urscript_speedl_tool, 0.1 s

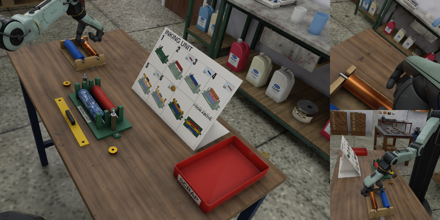R -281 707 1248, -11 99 -5, 79 12 60, 26, tips 22 24 129, 22 87 130, 8 53 87, -14 48 78. Camera 776, 8 66 75, 99 -12 0

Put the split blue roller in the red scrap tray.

speedl(in_tool([0.004, -0.016, -0.101, 0.00, 0.00, 0.00]), a=5)
rq_move(192)
set_thumb([0.000, 0.000, 0.000])
set_index([0.000, 0.000, 0.000])
set_middle([0.000, 0.000, 0.000])
set_ring([0.000, -0.002, 0.011])
